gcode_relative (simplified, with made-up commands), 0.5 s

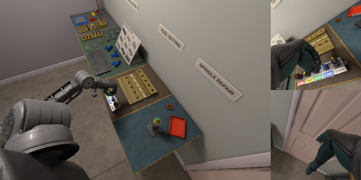R 344 -400 484, 0 0 -100, 100 0 0, 96, tips 15 -12 123, 21 106 124, 4 106 125, -13 107 122. L 247 510 120, -1 1 -100, -99 -14 1, 18, tips 15 -29 125, 25 -61 126, 6 -62 125, -10 -43 56. Base. Head 63 56. Camera 192 63 782, 25 50 -83, 89 -45 0

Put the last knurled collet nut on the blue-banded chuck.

T2 G91 G1 X-0.2 Y-2.3 Z-5.4 A0.0 B0.0 C0.0 S3.5
